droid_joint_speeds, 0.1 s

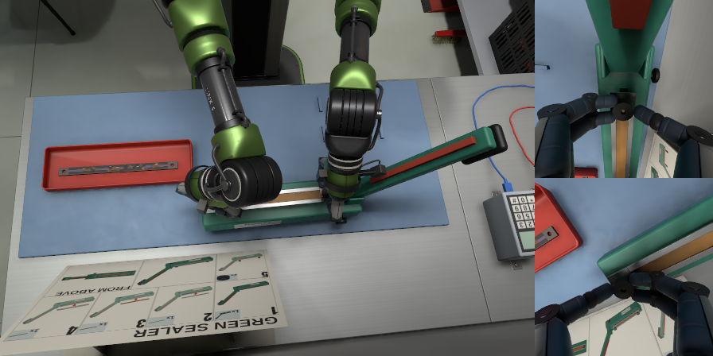R joints -13 44 40 -33 -107 -57, 661 -145 950, 0 0 -100, 39 92 -1, 20, tips 0 -21 129, 12 16 130, -12 16 130. L joints -14 22 77 -9 -59 -166, 657 91 951, 0 0 -100, 100 -4 0, 20, tips 0 20 130, 12 -17 131, -12 -16 131. Torso joints 757. Base. Camera 877 -109 1756, -31 9 -95, 10 99 6

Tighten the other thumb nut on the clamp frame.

[-0.06, -0.56, 1.01, -0.37, 0.80, -1.76, 0.79, 0.000, -0.018, 0.001, 0.000, 0.027, 0.002, 0.000, 0.027, 0.001, -0.21, 0.20, -0.29, -1.22, -0.68, 2.17, 0.79, 0.000, 0.018, 0.001, 0.000, -0.027, 0.001, 0.000, -0.030, 0.002, 0.000, 0.000, 0.000, 0.00]
